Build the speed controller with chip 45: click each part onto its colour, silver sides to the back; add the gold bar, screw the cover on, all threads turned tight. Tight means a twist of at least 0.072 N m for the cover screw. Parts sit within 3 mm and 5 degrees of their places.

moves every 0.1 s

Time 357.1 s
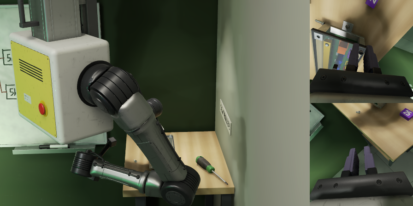C520 R456702639534551579584522450016e516683573 L493704669500600500402500479013e423672709

L500500500500546500500
L500500500500554500500
L500500500500556500500
L501500500500556500500
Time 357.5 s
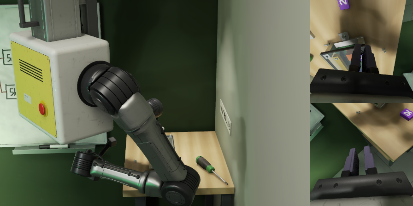C520 R456702640534551579584522450016e516683573 L492704669500600500412500548008e427664716

L501500500499556500500e510478516
L501500500499555500500
L501500500500555500500
L501500500500555499500
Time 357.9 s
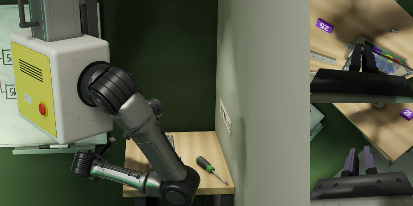C520 R456702640534551579584522450016e516684573 L492704669499600500473500596008e431656722

L501500500499555499500
L501500499499555499500e511479509
L502500499500556500500
L501500499500556500500
